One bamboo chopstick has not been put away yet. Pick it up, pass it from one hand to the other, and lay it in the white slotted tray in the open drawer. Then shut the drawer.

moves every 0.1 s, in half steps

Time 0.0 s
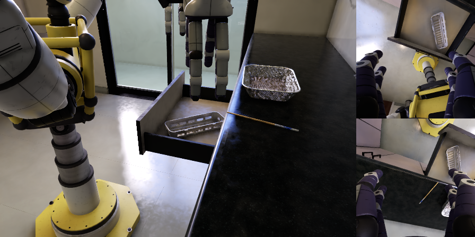C531 R520559407500600500498500600202t529383735i529616735m471616735r471384735e444490318 L499551544500600500502500400202t529617735i529383735m471383735r471617735e416488625

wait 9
Rt500501500i500499500m500499500r500501500 Lt500499500i500501500m500501500r500499500
R505504505500502500500t500512500i500488500m500488500r500512500 Lt500488500i500512500m500512500r500488500
R512508511500506500500
R524518520500510500500t500510499i500489499m500489499r500511499 Lt500490500i500511500m500511500r500489500
R533524530500514500500t500506499i500490499m500490499r500510499 Lt500494500i500511500m500511500r500489500
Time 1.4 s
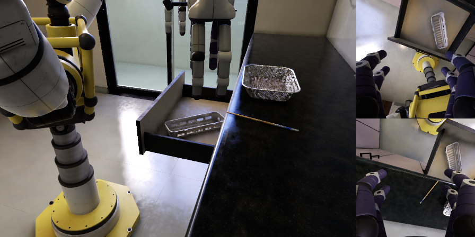C531 R523560409500600500502500600182t529396735i529604735m471604735r471396735e445488321 L499551544500600500502500400183t529605735i529396735m471396735r471604735e416488625

R544532537500518500500t500505500i500489500m500489500r500511500 Lt500495500i500511500m500511500r500489500
R549536542499520498500t500506500i500488500m500488500r500512500 Lt500494500i500511500m500511500r500489500
R552538545501520498500t500508500i500488500m500488500r500512500e540480545 Lt500493500i500511500m500511500r500489500
R552536545503520497500t500508500i500488500m500488500r500512500e552500531 Lt500492500i500511500m500511500r500489500
R552538545503522497500t500508500i500488500m500488500r500512500e561512524 Lt500492500i500511500m500511500r500489500
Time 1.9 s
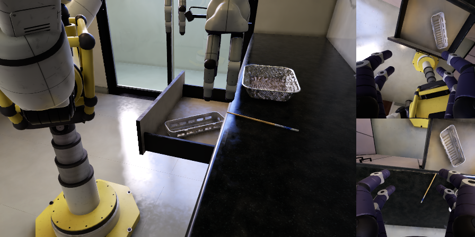C531 R537570421499600499521501598150t529408734i529584734m471584734r471416734e456482334 L499551544500600500502500400152t529592735i529415735m471415735r471585735e415488625

R552538543501522498500t500508500i500488500m500488500r500512500e552506531 Lt500492500i500511500m500511500r500489500
R550536544503522497500t500509500i500488500m500488500r500512500e543496542 Lt500491500i500511500m500511500r500489500
R550536544503522497500t500510500i500488500m500488500r500512500e539494543 Lt500491500i500511500m500511500r500489500
R547540541503524497500t500510500i500488500m500488500r500512500e549510528 Lt500491500i500511500m500511500r500488500
R543540535501524498500t500510500i500488500m500488500r500512500e549518519 Lt500491500i500512500m500512500r500488500
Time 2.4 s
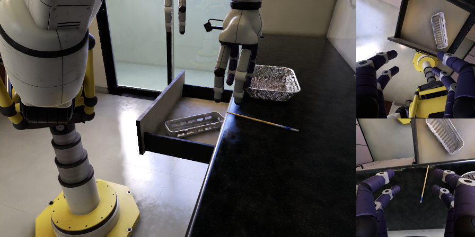C531 R550581432498600499542501591117t529423734i529566734m471566734r471434734e471482345 L499551544500600500502500400121t529578735i529431735m471431735r471568735e415488625

R535538529503522497500t500510500i500488500m500488500r500512500e535512521 Lt500490500i500512500m500512500r500488500
R529536527503518495500t500510500i500488500m500488500r500512500e523504523 Lt500490500i500512500m500512500r500488500
R525536522t500512500i500488499m500488499r500512499 Lt500490500i500512500m500512500r500488500
R522538519501502498500t500512500i500488492m500488492r500512492 Lt500489500i500512500m500512500r500488500
R519542515t500512500i500488485m500488485r500512485 Lt500488500i500512500m500512500r500488500
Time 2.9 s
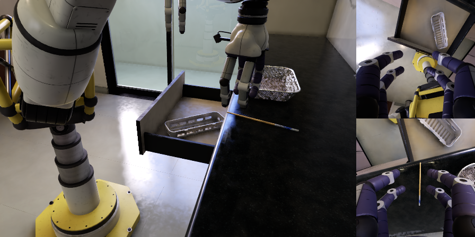C531 R556590438499600499551501586084t529439734i529548732m471548732r471452732e479484353 L499551544500600500502500400090t529564735i529448735m471448735r471552735e415488625

R514542513t500512500i500487478m500487478r500513478 Lt500488500i500513500m500513500r500488500
R511544509t500512494i500489484m500489484r500511484 Lt500488500i500513500m500513500r500487500
R508544506t500512486i500492491m500492491r500508491 Lt500487500i500513500m500513500r500487500
R504540505t500511481i500498498m500498498r500502498 Lt500487500i500513500m500513500r500487500
R501530502t500511483i500497500m500497500r500503500 Lt500487500i500506500m500506500r500494500
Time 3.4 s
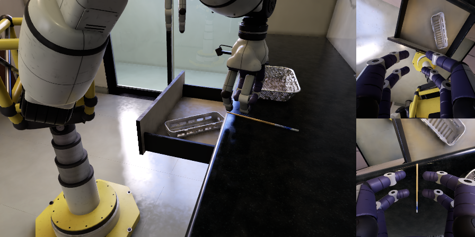C531 R559602440499600499551501586046t529461718i529533711m471533711r471467711e484486356 L499551544500600500502500400047t529541735i529469735m471469735r471531735e415488625

R500518500t500510490r500502500 Lt500487500i500505500m500505500r500495500
R499512498t500503502i500496499m500496499r500504499 Lt500498499i500503499m500503499r500497499
R500506500t500501502i500490496m500490496r500510496 Lt500495498i500511497m500511497r500489497
R500502500t500503497i500499499m500499499r500501499 Lt500495500i500501500m500501500r500499500
Rt500503495i500503501m500503501r500497501 Lt500492498i500508497m500508497r500492497
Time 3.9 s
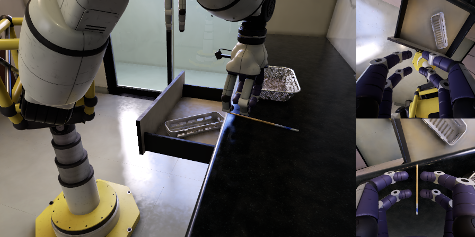C531 R559604440500600500551500586032t529468714i529525708m471525708r471475708e484486356 L499551544500600500502500400029t529531734i529477733m471477733r471523733e416488625

Lt500486496i500517494m500517494r500483494
Rt500505499i500497501m500497501r500503501 Lt500499501i500496501m500496501r500504501
R502504501t500505500r500504500
R502508501t500505500r500505500 Lt500506503
R504512501500502500500t500503500i500496500m500496500r500504500
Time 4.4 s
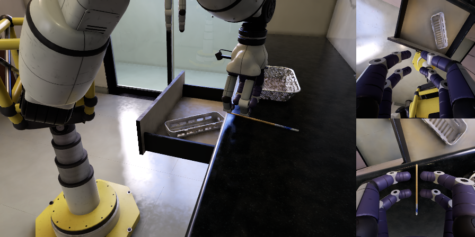C531 R559605440500600500551500586025t529475710i529525710m471525710r471474710e485486356 L499551544500600500502500400028t529527735i529474734m471474734r471526734e415488625

R504512501t500503500
R505510503t500498500i500499500m500499500r500500501
R503510503t500500499i500497499m500497499r500503499e500496506
R502510501t500501500i500499500m500499500r500501500e500496506
R502510501t500502500i500498499m500498499r500502499e501498504
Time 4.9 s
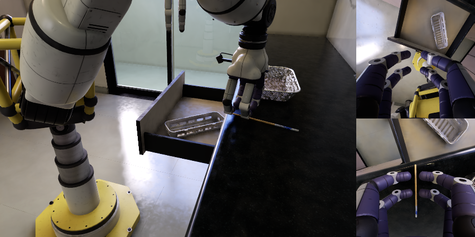C531 R560608441500600500552500586020t529476710i529522710m471522710r471478710e486486358 L499551544500600500502500400030t529528735i529473734m471473734r471528734e416488625

R502512499t500503499i500496498m500496498r500504498e501500502
R502512499t500501500i500499500m500499500r500501500
R500510500t500502499i500497499m500497499r500503499
R500510500t500500502i500503502m500503502r500498502
R500512500t500500501
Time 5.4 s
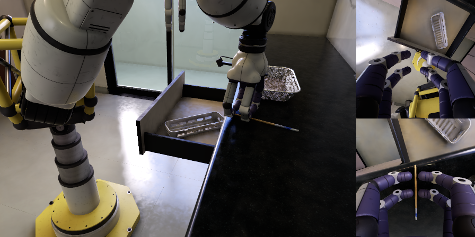C531 R561611441500600500552500586017t529478710i529521710m471520710r471479710e486487359 L499551544500600500502500400030t529528735i529473734m471473734r471528734e416488625

R500512500t500499501
R500512500
R500512500
R500512500e499496504
R500500500e500500500
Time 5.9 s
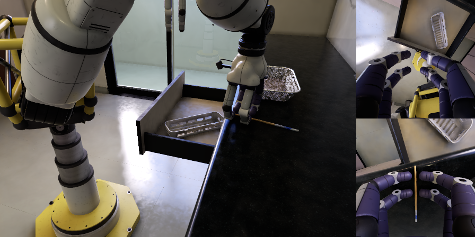C531 R561613441500600500552500586019t529478710i529522710m471522710r471478710e487487359 L499551544500600500502500400030t529528735i529473734m471473734r471528734e416488625

Re499502498
hold
hold
hold
hold
Rt500506500i500495500m500495500r500505500
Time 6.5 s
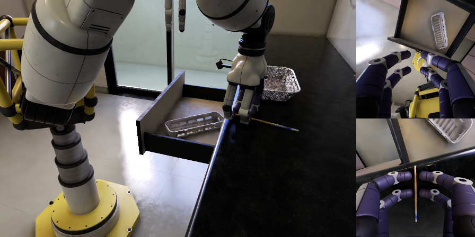C531 R561613441500600500552500586019t529478710i529522711m471522711r471478711e487487359 L499551544500600500502500400030t529528735i529472734m471473734r471528734e415488625

hold
Ri500495500m500495500r500505500
Rt500503500i500495500m500495500r500505500
Rt500503500i500495500m500495500r500505500
Rt500503500i500495500m500495500r500505500
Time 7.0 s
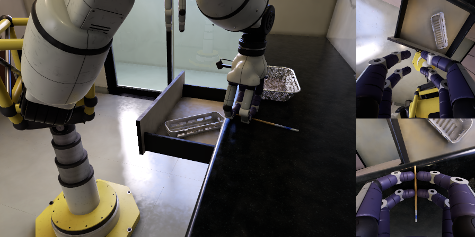C531 R561613441500600500552500586005t529485711i529515711m471515711r471485711e487487359 L499551544500600500502500400030t529528735i529472734m471473734r471528734e416488625

Rt500504500i500495500m500495500r500505500
Rt500504500i500495500m500495500r500504500
Rt500504500
Rt500500499i500498498m500498498r500502498
Rt500501498i500496497m500496497r500505497
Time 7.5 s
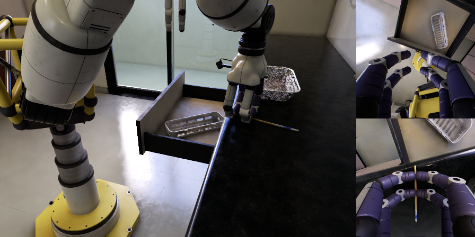C531 R561613441500600500552500586000t529489711i529511711m471511711r471488711e487487359 L499551544500600500502500400030t529528735i529472734m471473734r471528734e416488625

R500496500
R500488500m500495497
R500482500t500502498i500495497r500506497
R500478500t500503498m500494497
R500474500i500494497m500493496r500507496
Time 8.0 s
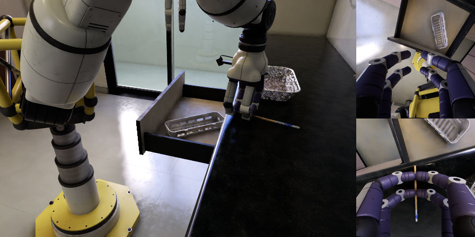C531 R561610441500600500552500586000t529488710i529511710m471511711r471488711e486486359 L499551544500600500502500400030t529528735i529472734m471473734r471528734e416488625

R500472500
R500476500e498500492
R500482500e502508487
R500492500
hold
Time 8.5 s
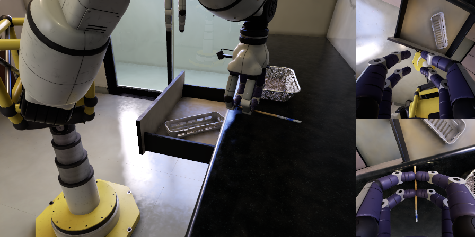C531 R561604441500600500552500586000t529488710i529510710m471511711r471488711e485486357 L499551544500600500502500400030t529528735i529472734m471473734r471528734e416488625

hold
hold
R495488505500498500500 L507502496498498501500t500499500
R489474513502496499500e495498495 L514506492498496499500t500494498i500507498m500507498r500493498
R477450529502492499500e497502488 L527512484494494500500t500497500i500503500m500503500r500497500
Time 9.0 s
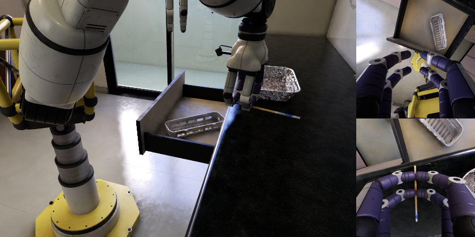C531 R560602442500600500551500586000t529488710i529510710m471511711r471488711e484486357 L500552543500600499504499400027t529526734i529473734m471473734r471527734e416489624

R466438541502488499500e493496498 L539516476491492498500t500493498i500510497m500510497r500490497
R456438556500484500500e489484512 L552520471489490497500t500502501i500498501m500498501r500502501
R449450562501482502500e499494513 L557524467486488496500t500502501i500498501m500498501r500502501
R453466555502476501500e516514498 L561522466486488496500
R461482546505470503500e520522490 L561526466486486496500
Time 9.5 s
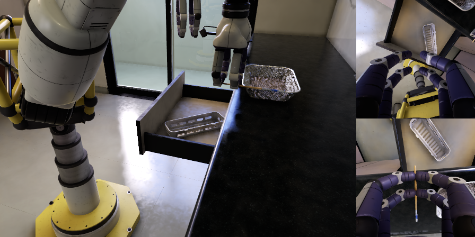C531 R549588456501600501537499593000t529488710i529510710m471511711r471488711e483485358 L513556536502599490513489401023t529525735i529476734m471476734r471524734e424493621

R462490548507464502500e517516495 L562524463486486494500
R454494557507462502500e514508506 L560524464484486494500
R448496565507462502500e513502515 L561524466484486494500
R444502568505464503500e515502523 L561526466486486494500
R441502569505464503500e521506523 L561524466485488492500
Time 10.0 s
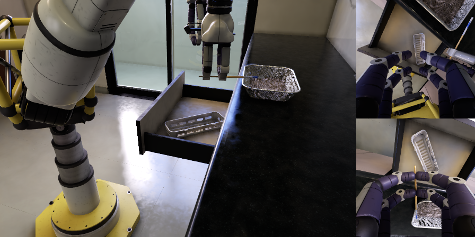C531 R535587472500600505501495600000t529488710i529510710m471511711r471488711e487486361 L531563525506597477526476406024t529525735i529476734m471476734r471524734e433500616

R439500571507464502500e538526516 L560522464485488492500
R442500573507464502500e540528518 L560524464483484492500
R444504568507466502500e532518524 L557528465484484494500
R448500565507468502500e522508527 L547532468486488494500
R456500556507472502500e527516521 L539536470490492494500
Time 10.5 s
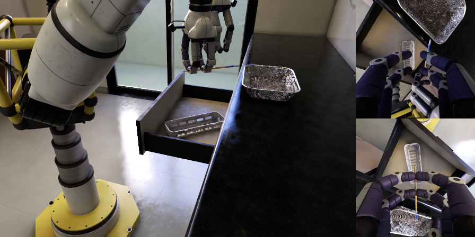C531 R520586490498600508470492595000t529488710i529510710m471511711r471488711e494488369 L545570515512594467535465413024t529525735i529476734m471476734r471525734e441507613

R469502538505480503500e530524512 L530544473
R484502523505488503500e526526503 L522550475497498497500
R491500511e515518496 L511546480
R497500503e509510493 L506540484
Re503504495 L504530491
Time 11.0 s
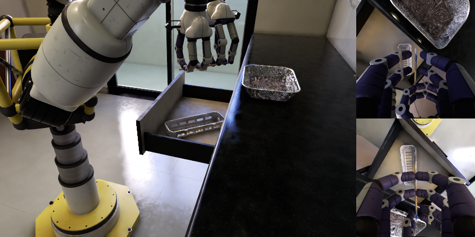C531 R516586495497599510463490592000t529488710i529510710m471511711r471488711e498492371 L550582510514593466536463414024t529525735i529476734m471476734r471525734e445512611

L502518493
R500502500501500502500 L501506498
R500500500
L500500500
hold
Lt500494500i500504500m500504500r500496500
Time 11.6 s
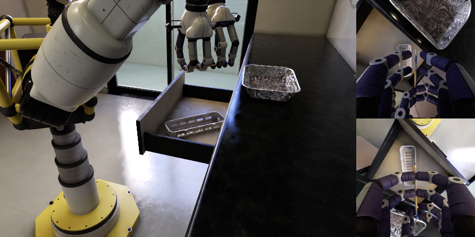C531 R516586495496599510463489592000t529488710i529510710m471511711r471488711e499492371 L550583509514593465536463414024t529525735i529476734m471476734r471525734e445513611

Rt500504497i500495497
Lt500494500i500505500m500505500r500496500
Lt500494500i500505500m500505500r500496500
Lt500495500i500505500m500505500r500496500
Lt500494500i500505500m500505500r500496500
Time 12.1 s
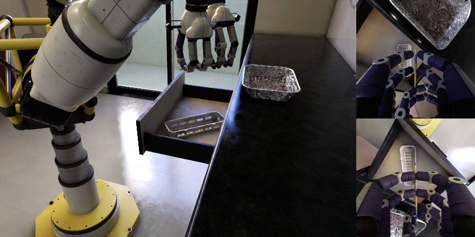C531 R516586495496599510463489592000t529488710i529511710m471511711r471489711e499492371 L550583509514593465536463414008t529516735i529482734m471482734r471519734e445513611

Lt500499500i500505500m500505500r500495500
Li500505500m500505500
Li500499500m500499500r500495500
Lt500497499i500502499m500502499r500499500
Lt500492497i500508497m500508497r500493497
Lt500489495i500515494m500515494r500488494
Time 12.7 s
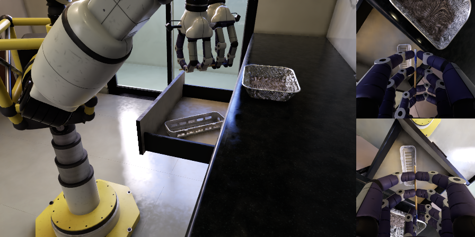C531 R516587495496599510463489592000t529488710i529511710m471511711r471489711e499493371 L550583509514593465536463414003t529514735i529485735m471486735r471514734e445513611

Lt500488495i500518493m500518493r500485493
Lt500488495i500517493
Lm500516493
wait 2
Rt500502499i500498499m500497499r500504499
Rt500499500i500499500m500499500r500501500
Rt500498500i500502500m500502500r500498500
Rt500495500i500505500m500505500r500495500
Rt500494500i500509500m500509500r500491500
Rt500495500m500507500r500493500
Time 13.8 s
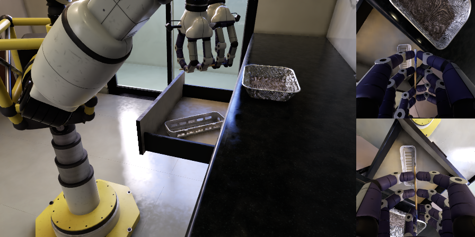C531 R516586495496599510463489592006t529484710i529515710m471516711r471484711e499492371 L550583509514593465536463414002t529513735i529486734m471487734r471513734e445512611

Rm500504500r500496500
hold
R497490497t500489501i500511500m500510500r500490500 L498504499502500499500
R493470490i500510500 L495514495504500499500
R491450469499500498500 L488530489510500499500
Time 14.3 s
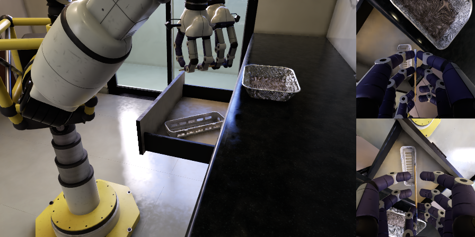C531 R516584494496599510463489592028t529473711i529527710m471526711r471473711e497492370 L550585509515593467536463414002t529513735i529486734m471487734r471513734e445512611

R494442441498500499500e474494451 L482550482518498499500
R499450417496500499500e475504434 L476570476527498499500
R506466403493500498500e475512426 L471586471530498498500
R508476396491500498500e475518426 L469592471534496496500
R507480394491500498500e475522428 L471588471534496496500
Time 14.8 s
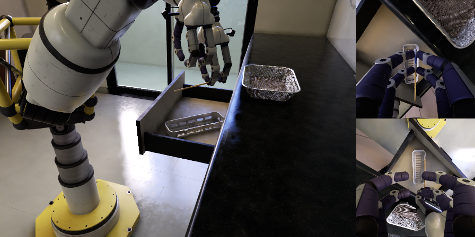C531 R515573476498600508463492593034t529470711i529529711m471529711r471470711e490493352 L544601505516597485536480409002t529513735i529486734m471487734r471513734e447507597

R509480393491500498500e474522430 L473586472533498499500
R510482397489500499500e474522439 L479576479527498499500
R509482408489500499500e477520448 L486574487516500499500
R507486423489500499500e480516460 L493570491
R505490445e487510475 L499562496502500499500
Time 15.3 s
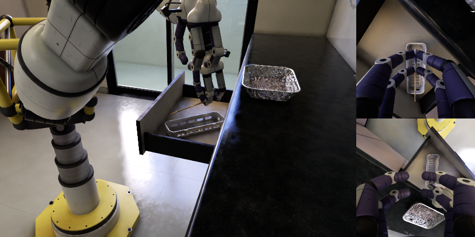C531 R518567448500600503463497593034t529470711i529529711m471530711r471470711e483501334 L539624500518598507538500407002t529513735i529486734m471487734r471513734e450508579

R502494464 L499554498
R502498479494500500500 L501538498
L500524500
L500514500
L500506500
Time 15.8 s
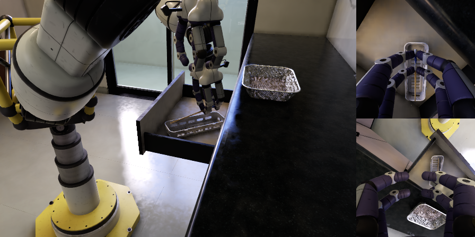C531 R518567442500600501463499593034t529470711i529529711m471530711r471470711e482502332 L539633500518598508538500408002t529513735i529486734m471487734r471513734e453511578

hold
hold
L500508500
L502520499
L501534498
